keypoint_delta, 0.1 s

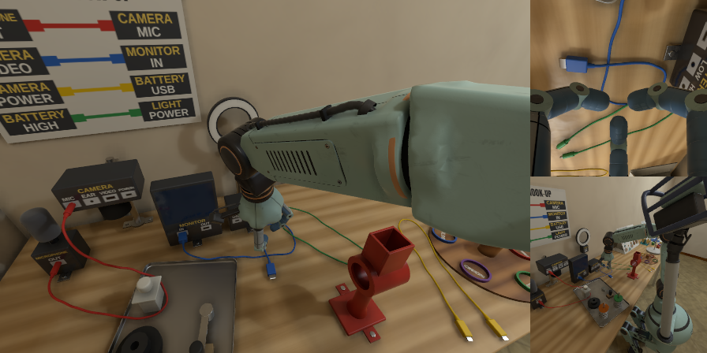R 2 400 355, 10 97 20, 17 -22 96, 21, tips 0 -18 133, 16 9 133, -16 9 133. Base. Camera 487, 0 56 83, 100 0 0

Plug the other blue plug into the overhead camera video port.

R499496509508500474487508485t500499500i500500500m500500500
